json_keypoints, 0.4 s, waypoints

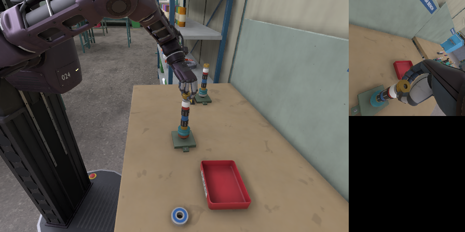R 512 48 217, 0 -1 -100, 73 -69 0, 23, tips 14 20 104, 20 56 105, 5 56 105, -9 34 54, -18 33 49. Camera 521 -537 506, -7 83 -55, 99 11 3
{"arm": {"points": [512.9, 49.1, 336.6, 496.7, 62.7, 216.5, 528.2, 33.0, 216.6], "thumb": [13.5, 20.3, 103.9], "index": [19.6, 56.3, 105.0], "middle": [5.0, 56.0, 104.8], "ring": [-8.7, 33.9, 53.9], "little": [-18.1, 33.0, 48.8]}}

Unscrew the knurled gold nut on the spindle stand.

{"arm": {"points": [512.4, 48.4, 337.0, 498.5, 45.5, 217.0, 526.4, 50.3, 217.0], "thumb": [13.4, 34.0, 101.3], "index": [18.6, 47.3, 103.1], "middle": [5.0, 49.7, 103.0], "ring": [-8.7, 33.6, 51.1], "little": [-16.7, 33.0, 46.1]}}
